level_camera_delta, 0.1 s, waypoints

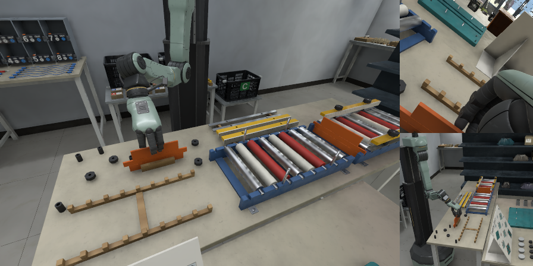R -144 395 464, 0 100 0, 37 0 -93, 10, tips 20 41 149, 31 71 150, 8 71 150, -13 48 80. Base. Camera 487, 1 59 81, 100 -2 0

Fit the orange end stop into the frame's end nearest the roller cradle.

R500500500499501500490t500505500i500494500m500494500r500499500
